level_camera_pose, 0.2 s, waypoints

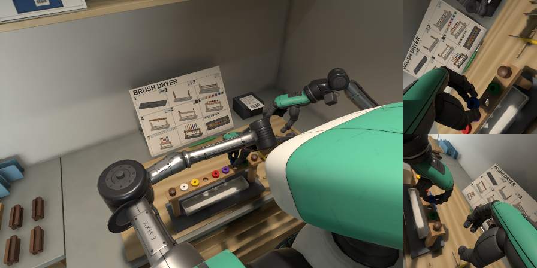R 221 513 600, -22 97 -11, -92 -17 34, 33, tips 15 23 124, 24 71 125, 6 71 125, -10 40 66, -21 39 60. L 80 579 521, -24 97 -5, 17 -1 -99, 16, tips 15 -31 124, 24 -62 125, 6 -62 125, -10 -42 56, -22 -42 51. Base. Camera 763, -3 66 75, 100 5 0
R555628400478597489408483534033t500500500i500500500m500500500r500500500l500500500 L520645380476597495517499401016t500500500i500500500m500500500r500500500l500500500 B500500500

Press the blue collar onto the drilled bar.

Rm500499500 L522648381476597496518500402001t501488497i499506498m500505498
